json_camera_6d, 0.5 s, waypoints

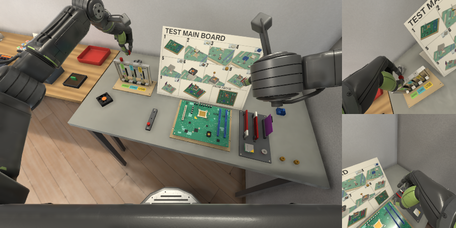R 245 -96 442, -9 -1 100, 97 -23 8, 19, tips 15 23 125, 15 70 125, 6 44 74, -10 40 66, -21 39 60. L -183 -270 643, 0 57 82, -35 77 -53, 1, tips 15 -36 124, 16 -60 125, 7 -45 62, -10 -42 56, -22 -42 51. Base. Head 0 56. Camera 587, 0 -56 -83
{"right": {"position": [0.245, -0.096, 0.442], "rotation": [-0.224, -0.974, -0.026, 0.971, -0.225, 0.085], "gripper": 0.019, "thumb": [0.015, 0.023, 0.125], "index": [0.015, 0.070, 0.125], "middle": [0.006, 0.044, 0.074], "ring": [-0.010, 0.040, 0.066], "little": [-0.021, 0.039, 0.060]}, "left": {"position": [-0.183, -0.270, 0.643], "rotation": [0.935, 0.291, -0.202, -0.354, 0.771, -0.529], "gripper": 0.001, "thumb": [0.015, -0.036, 0.124], "index": [0.016, -0.060, 0.125], "middle": [0.007, -0.045, 0.062], "ring": [-0.010, -0.042, 0.056], "little": [-0.022, -0.042, 0.051]}, "base": [0.000, 0.000, 0.000], "head": [0.000, 0.979]}

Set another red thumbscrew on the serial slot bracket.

{"right": {"position": [0.246, -0.096, 0.442], "rotation": [-0.223, -0.974, -0.027, 0.971, -0.225, 0.086], "gripper": 0.019, "thumb": [0.015, 0.023, 0.125], "index": [0.014, 0.070, 0.125], "middle": [0.006, 0.044, 0.073], "ring": [-0.010, 0.040, 0.066], "little": [-0.021, 0.039, 0.059]}, "left": {"position": [-0.188, -0.260, 0.678], "rotation": [0.967, 0.214, -0.140, -0.255, 0.799, -0.545], "gripper": 0.000, "thumb": [0.016, -0.047, 0.120], "index": [0.018, -0.049, 0.121], "middle": [0.007, -0.045, 0.062], "ring": [-0.010, -0.042, 0.056], "little": [-0.022, -0.042, 0.051]}, "base": [0.000, 0.000, 0.000], "head": [0.000, 0.979]}
